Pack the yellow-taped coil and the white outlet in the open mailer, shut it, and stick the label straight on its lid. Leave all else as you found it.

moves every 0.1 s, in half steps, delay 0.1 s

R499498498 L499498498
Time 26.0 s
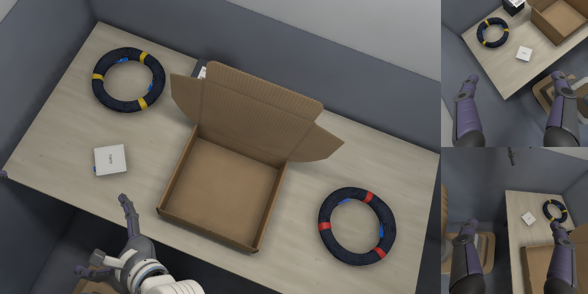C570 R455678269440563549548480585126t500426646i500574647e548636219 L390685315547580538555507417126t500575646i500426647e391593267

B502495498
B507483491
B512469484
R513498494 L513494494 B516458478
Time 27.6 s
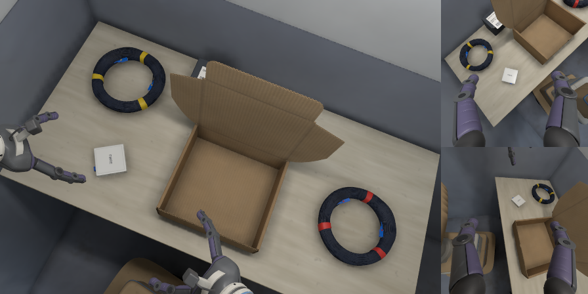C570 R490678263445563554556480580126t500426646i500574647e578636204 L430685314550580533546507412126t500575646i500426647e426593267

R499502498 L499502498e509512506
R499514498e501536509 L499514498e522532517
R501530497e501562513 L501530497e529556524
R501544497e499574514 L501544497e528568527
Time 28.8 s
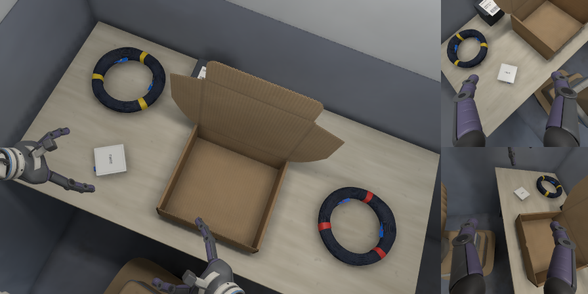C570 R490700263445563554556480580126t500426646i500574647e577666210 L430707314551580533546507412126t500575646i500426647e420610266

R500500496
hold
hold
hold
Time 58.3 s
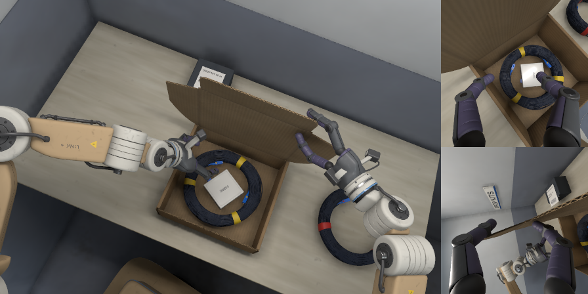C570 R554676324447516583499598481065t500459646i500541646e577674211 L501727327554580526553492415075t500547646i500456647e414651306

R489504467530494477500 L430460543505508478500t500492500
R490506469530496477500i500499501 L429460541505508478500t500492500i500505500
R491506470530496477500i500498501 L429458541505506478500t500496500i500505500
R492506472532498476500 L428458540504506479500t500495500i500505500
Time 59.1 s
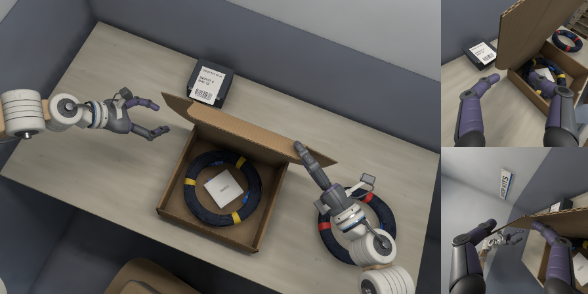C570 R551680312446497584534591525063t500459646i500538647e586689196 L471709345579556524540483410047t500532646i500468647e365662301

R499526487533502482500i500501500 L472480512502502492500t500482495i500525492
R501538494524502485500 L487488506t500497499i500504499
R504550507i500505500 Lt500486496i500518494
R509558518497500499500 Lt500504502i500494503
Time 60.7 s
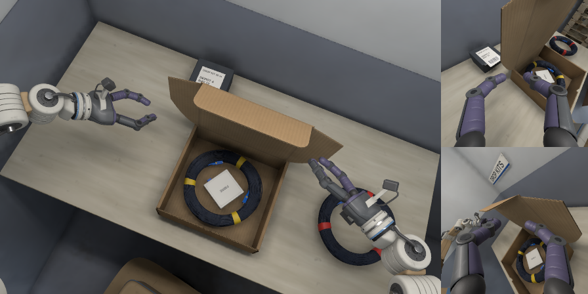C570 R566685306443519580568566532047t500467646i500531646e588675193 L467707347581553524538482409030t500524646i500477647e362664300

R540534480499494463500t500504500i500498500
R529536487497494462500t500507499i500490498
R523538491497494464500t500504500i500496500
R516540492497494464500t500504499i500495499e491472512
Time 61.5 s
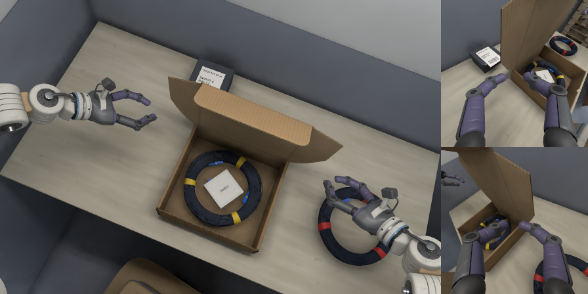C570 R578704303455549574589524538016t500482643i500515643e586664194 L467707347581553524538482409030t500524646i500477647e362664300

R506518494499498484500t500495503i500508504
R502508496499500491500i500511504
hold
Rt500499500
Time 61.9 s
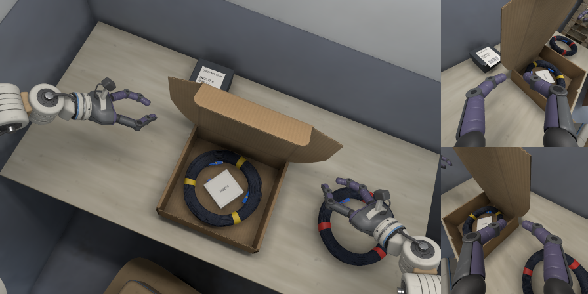C570 R579707302458553573590517539029t500477646i500522647e585662195 L467707347581553524538482409030t500524646i500477647e362664300

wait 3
R500496496 L501496497
R499494494 L502496496
hold
hold
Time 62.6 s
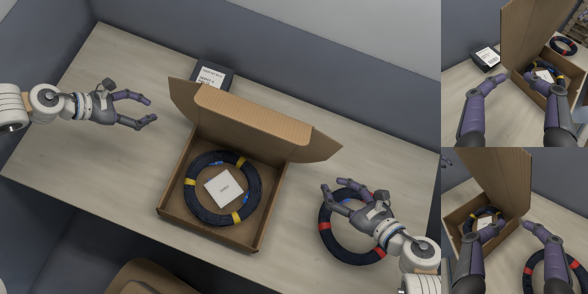C570 R579707302458553573590517539030t500477646i500523647e585662194 L468707347581553524538482409030t500524646i500477647e362664300

L501498497
R498498497
R500498504 L504496507
R508498521 L512496528502502499500
R517498539 L523496549
R524500554 L532498560
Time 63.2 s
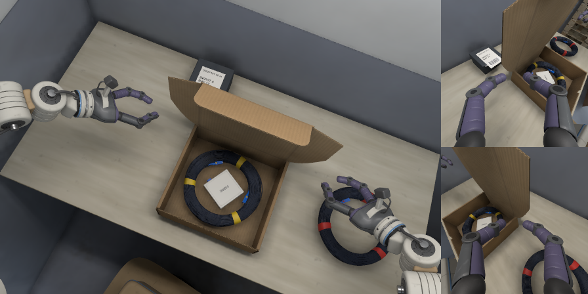C570 R580707305458553573590518539030t500477646i500523647e583664200 L469707351582552524538482409030t500524646i500477647e367663302

R519498557 L539496549
R504496552e434542590 L549494519500500500500
R485494540503500501500e443540568 L551494495e547492518
R466496525e474516530 L542496484
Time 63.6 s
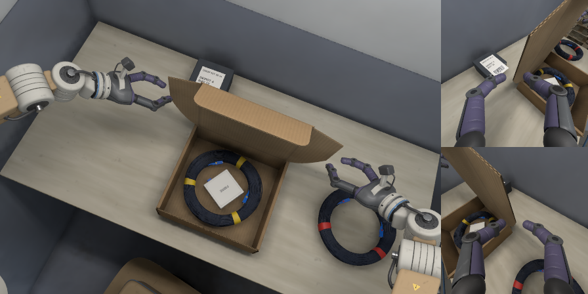C570 R582707317457553573590518540030t500477646i500523647e571670217 L479707359582553523537482409030t500524646i500477647e378662307

R459494514e495494503 L531494481
R464498506 L513498487
R475496501 L504496495
hold
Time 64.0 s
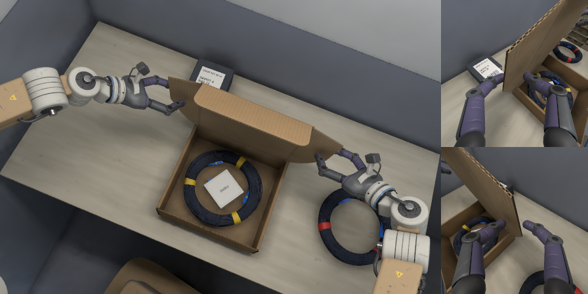C570 R575707322457553573590518540030t500477646i500523647e571668216 L484707357582553523537482409030t500524646i500477647e380661307

hold
hold
Rt500505500i500495500 Lt500495500i500505500
hold
Rt500505500i500495500 Lt500495500i500505500
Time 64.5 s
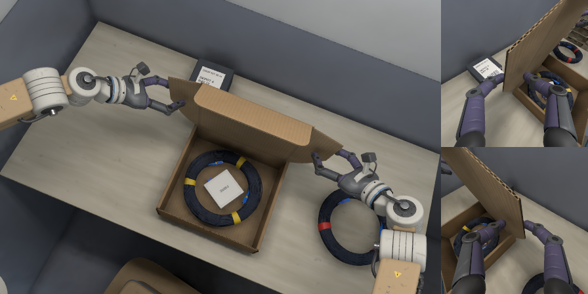C570 R575707322457553573590518540025t500479646i500521647e572668216 L484707357582553523537482409025t500521646i500479647e380661307

Rt500505500i500495500 Lt500495500i500505500
Rt500505500i500495500 Lt500495500i500505500
Rt500505500i500495500 Lt500495500i500505500
Rt500505500i500495500 Lt500495500i500505500
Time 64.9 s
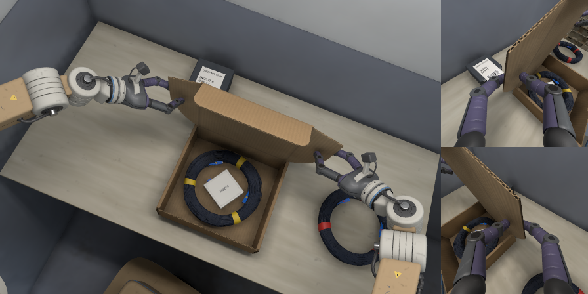C570 R575707322457553573590518540014t500485646i500515647e572668216 L484707357582553523537482409015t500516646i500484647e380661307

Rt500505500i500495500 Lt500495500i500506500
Rt500501500i500494500 Lt500495500i500501500
Rt500504498i500494497 Lt500498499i500504498
R497498495t500508496i500488494 Lt500495497i500510495
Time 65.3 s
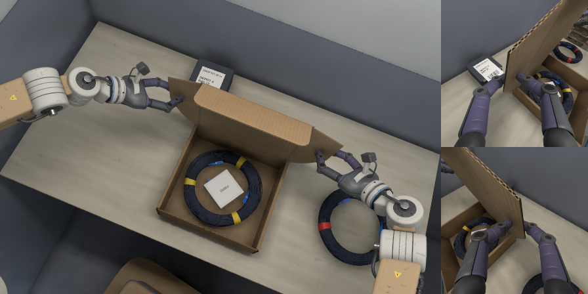C570 R575707322457553573590518540007t500488647i500511648e572668216 L484707357582553523537482409007t500510647i500487648e380661307

Rt500510495i500487493 Lt500492495i500517492
Rt500507497i500490496 Lt500490495i500517492
R499496494t500508497i500489495
Ri500488494 Li500514494
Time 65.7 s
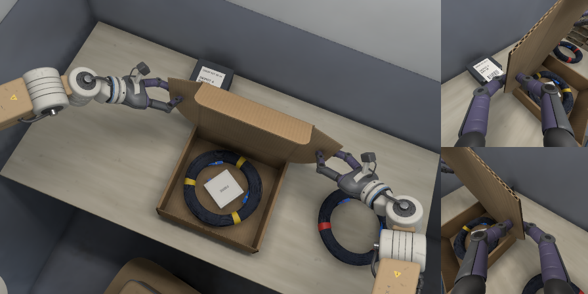C570 R574707322457553573590518540004t500490645i500510646e572668216 L484707357582553523537482409003t500509645i500490646e380661308

Rt500510496i500486493
hold
Ri500486494
hold
R499496491
hold
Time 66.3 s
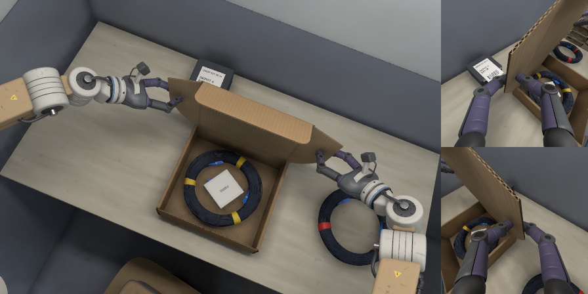C570 R574707322457553573590518540003t500490645i500510646e572668216 L484707357582553523537482409003t500509645i500490646e380661308

hold
hold
R498496489501504497500 L498494492504496502500
R497494483501508494500 L497494488507492503500
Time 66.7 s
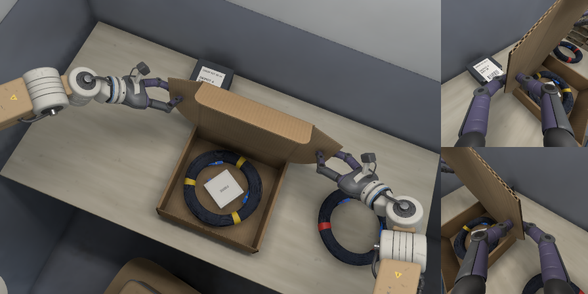C570 R574707322457553573590518540003t500490645i500510646e572667216 L484707357582553523537482409003t500509645i500490646e380661307

R491496477503512493500t500510496i500485493 L496494479508488505500
R486496473505518490500 L497496472510484505500
R479496470505520485500e519458458 L500498465513480506500
R473496472505522485500t500507497i500486494e508458467 L504498460513478506500
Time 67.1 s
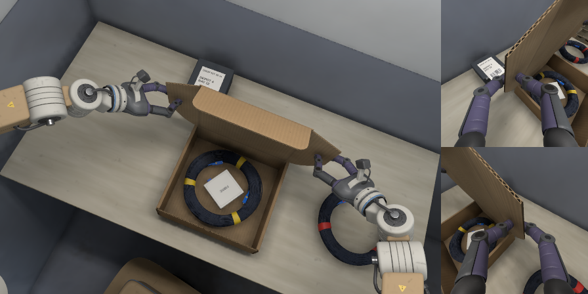C570 R573707319467553578594512532003t500491645i500510646e578661207 L484707354578554533545489411003t500509645i500490646e378659306

R465498474505524485500t500507497i500484493 L510498459511476507500t500492497i500516493
R459498476503524489500i500482491 L515498456510474508500
R453496482501524494500i500482491 L522496456506474506500t500496499
R449496489501524497500t500502499 L529496456503476501500
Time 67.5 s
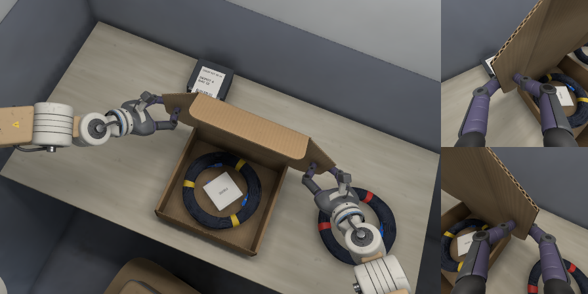C570 R568707313487553584599501515000t500495643i500512647e579652200 L484707347567554551561499420000t500504643i500487647e382655306

R450496495500518500500 L533496463502482499500t500501500i500519491
R452498499500512500500i500481492 L532498468500486500500i500519491
R457502498 L528502469t500498499
R458506493503500501500t500504499i500484493 L522506467501498497500i500515493
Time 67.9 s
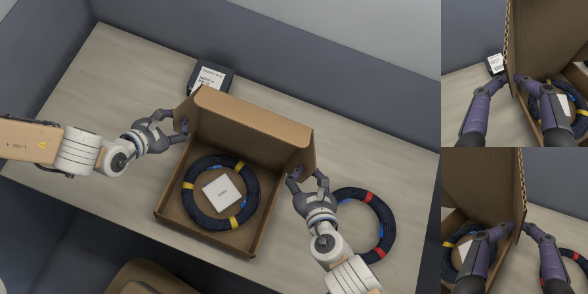C570 R560707312500553585600500500000t500495644i500509646e576648202 L489707341559553561572501430000t500506644i500491646e396649306

R462512484t500505498i500486493 L515512463502500496500t500495498e534496498
R466518476504500502500 L505520459503500498500
R474526469506500501500t500507497 L497526457503500498500i500514494
R478532464507498500500 L493534458502502496500t500493497
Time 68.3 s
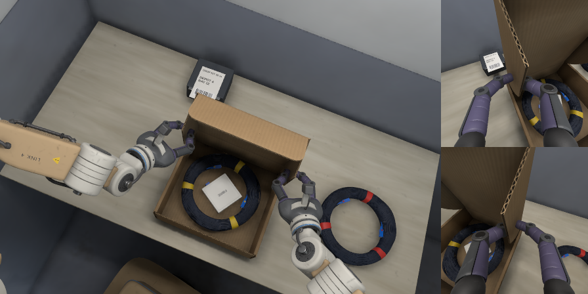C570 R552709308501550587600500499000t500492645i500508645e576649202 L491710333559549563573501431000t500508645i500491645e405647305

R480538463507498500500 L489540460504502495500
R480544468506498501500 L488544461504500495500
R482546471506498501500 L490546464503500498500
R483546473506498501500 L490546469503500498500
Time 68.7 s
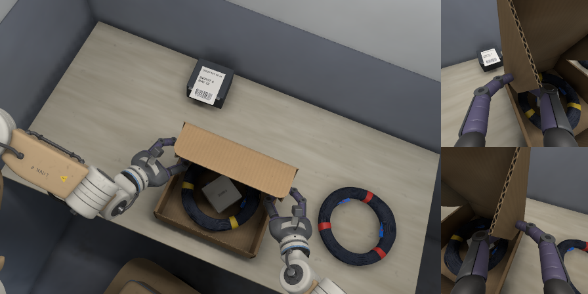C570 R549717300501545589600500499000t500492645i500508644e581656200 L488717325562544565572500431000t500508645i500491645e412650306

R490542476506498501500 L490544473503500498500
R495536480504498500500 L490538480502500496500
R496526486t500508496i500488495 L489528486
R496518490 L491518489502500499500e538516493
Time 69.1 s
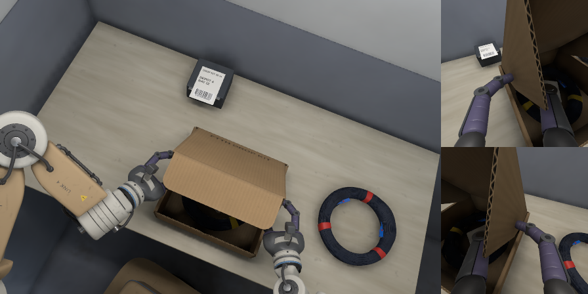C570 R548725295501541591600500499000t500492645i500507644e584663198 L486725320563541566572500431000t500508645i500492645e423654305

R497510495501498502500 L493510493i500512495e525506494
R499504498
R500502500500498500500 L500502496
hold
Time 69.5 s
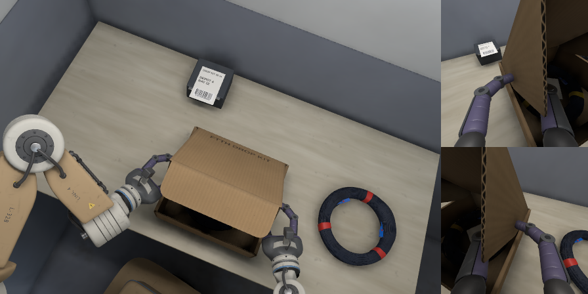C570 R548726294501541591600500499000t500492645i500507644e584665197 L485726320563540566572500431000t500508645i500492645e427655304

hold
Rt500507497i500492497
Rt500502499i500497499
R497500499t500499500i500501500
Rt500497500i500503500
Rt500495500i500505500
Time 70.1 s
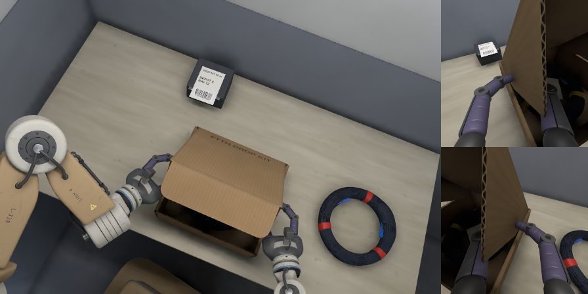C570 R548726294500541591600500500003t500490645i500509644e585665197 L485726320563540566572501431000t500508645i500492645e427655304

Rt500491500i500510501
Ri500510502
Ri500506502
R498500497
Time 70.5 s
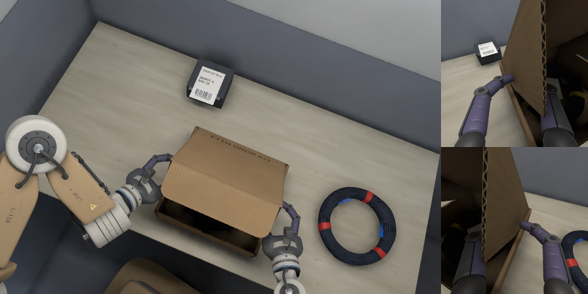C570 R548727294500541591600500500021t500481645i500519646e585665197 L485726320563540566572501431000t500508645i500492645e427655304

R492512484494500501500
R487526468489500505500e506512491
R484530463485500507500t500499501e504512491
R491528466485500507500e505508490
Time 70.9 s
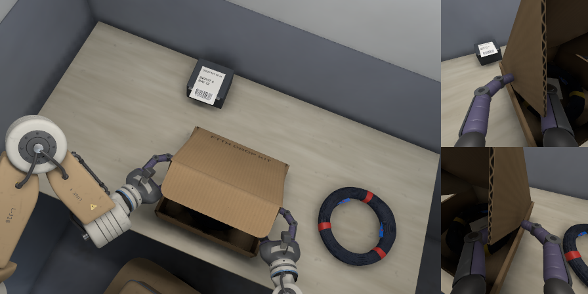C570 R545732289499547588600503500022t500481646i500519647e585667196 L485726320563540566572501431000t500508645i500492645e427655304

R521518466490500504500e522518463
R552504466t500497500i500503500e532522433 Lt500491496i500510496
R563490466497498499500
R555472471495492496500t500495500i500505500
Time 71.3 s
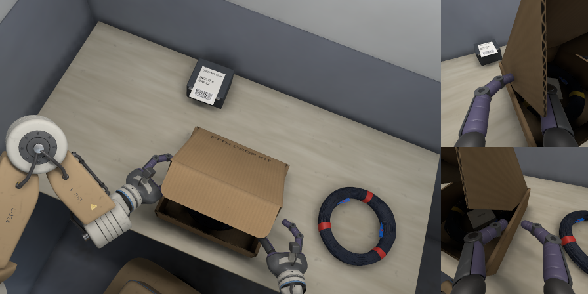C570 R554734282498551586600505500026t500478646i500521647e590669184 L485726320563540566572501431000t500508645i500492645e427655304

R532454480490484492500i500504500e505470447
R512438485485476488500t500495500i500505500e499460463
R500428488484472486500i500504500e490444480
R497424488483472484500t500495500i500505500
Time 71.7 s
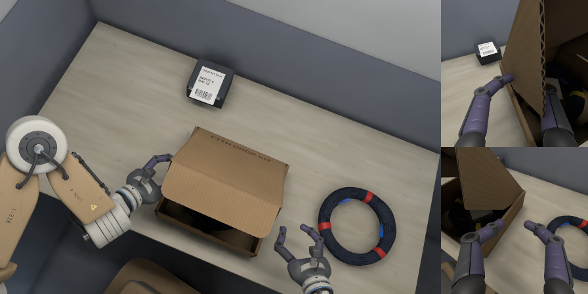C570 R558724278490558581599499513036t500473646i500525647e591664176 L485726320563540566572501431000t500507645i500492645e427655304

R495426489482472485500t500496500i500505500
R492428491482472485500t500495500i500505500
R488430496482472485500t500496500i500505500
R483436499483472487500t500495500i500505500
